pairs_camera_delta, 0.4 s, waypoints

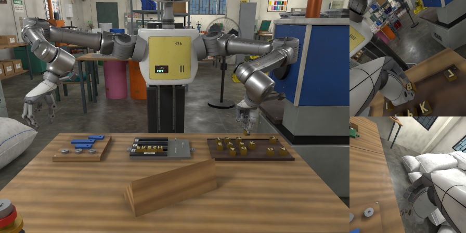R -477 20 955, 0 94 34, -69 25 -68, 29, tips 15 28 134, 25 73 135, 7 73 135, -11 44 72. L 291 52 1063, 1 94 33, 15 33 -93, 9, tips 16 -33 134, 16 -68 136, 7 -48 73, -11 -44 64. Base. Camera 478, 0 -94 -34

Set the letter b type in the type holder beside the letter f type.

R: position x=+0 y=+0 z=+0 grip=-1 thumb thumb_x=-1 thumb_y=+0 thumb_z=+0 index index_x=+0 index_y=+0 index_z=+0 middle middle_x=+0 middle_y=+0 middle_z=+0 ring ring_x=+0 ring_y=+0 ring_z=+0 | L: position x=-104 y=-3 z=-13 rotation rx=-12.3 ry=-38.8 rz=-22.4 grip=-9 thumb thumb_x=+1 thumb_y=-15 thumb_z=-5 index index_x=+2 index_y=+14 index_z=-4 middle middle_x=+0 middle_y=-1 middle_z=-5 ring ring_x=+0 ring_y=-1 ring_z=-3 | base forward=+0 left=+0 turn_left=+0.0
